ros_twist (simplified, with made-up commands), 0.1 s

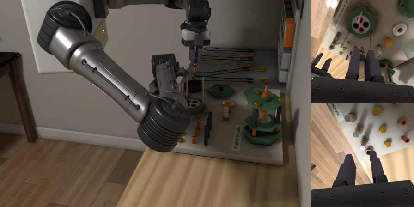R 303 -83 136, 0 16 -99, 87 -48 -8, 30. L 412 100 247, -5 -7 -100, 97 21 -7, 13. Base. Camera 339 -1117 728, -6 87 -48, 100 4 -6

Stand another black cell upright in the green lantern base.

right_twist: {linear: {x: -0.002, y: -0.006, z: -0.113}, angular: {x: -0.21, y: -0.06, z: 0.12}}
right_gripper: {position: 0.030}
left_twist: {linear: {x: 0.009, y: -0.003, z: -0.163}, angular: {x: 0.00, y: 0.00, z: 0.00}}
left_gripper: {position: 0.000}
cmd_vel: {linear: {x: 0.000, y: 0.000}, angular: {z: 0.00}}
